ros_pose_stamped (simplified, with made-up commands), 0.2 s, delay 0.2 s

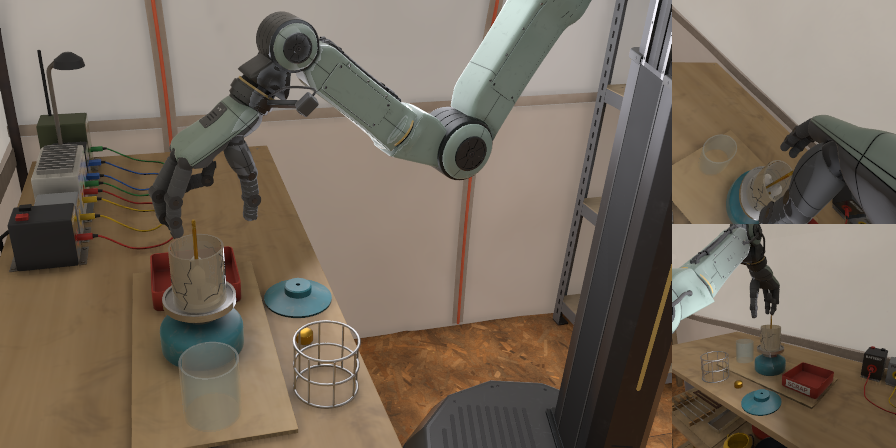R 619 310 247, 0 0 -100, 88 47 0, 88, tips 20 3 149, 31 111 150, 8 110 150, -13 48 79. Base. Camera 407 1183 698, 4 -89 -46, -100 -6 2
pose: {position: {x: 0.6191, y: 0.3103, z: 0.2470}, orientation: {x: -0.516, y: -0.857, z: 0.001, w: 0.002}}
gripper: {position: 0.0885}
thumb: {thumb_x: 0.0196, thumb_y: 0.0028, thumb_z: 0.1492}
index: {index_x: 0.0308, index_y: 0.1107, index_z: 0.1503}
middle: {middle_x: 0.0083, middle_y: 0.1101, middle_z: 0.1500}
ring: {ring_x: -0.0134, ring_y: 0.0482, ring_z: 0.0791}
base: {forward: 0.0000, left: 0.0000, turn_left: 0.000}

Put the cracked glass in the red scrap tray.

pose: {position: {x: 0.6501, y: 0.2991, z: 0.2612}, orientation: {x: -0.516, y: -0.856, z: -0.001, w: 0.000}}
gripper: {position: 0.0899}
thumb: {thumb_x: 0.0198, thumb_y: 0.0019, thumb_z: 0.1492}
index: {index_x: 0.0307, index_y: 0.1104, index_z: 0.1503}
middle: {middle_x: 0.0083, middle_y: 0.1106, middle_z: 0.1500}
ring: {ring_x: -0.0134, ring_y: 0.0483, ring_z: 0.0795}
base: {forward: -0.0001, left: 0.0000, turn_left: 0.000}
